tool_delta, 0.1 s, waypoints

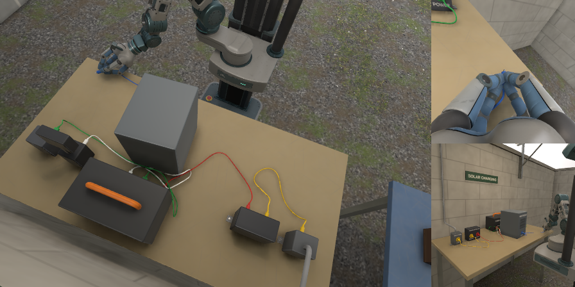R -423 866 753, -82 47 -31, -15 35 92, 1, tips 0 -6 160, 11 0 161, 0 13 156, -14 0 156. Base. Camera 922, 8 90 42, 100 -9 0

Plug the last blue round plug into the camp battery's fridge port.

R502502501499501500499t500511494i483500491m500495497r506500497 B500500500
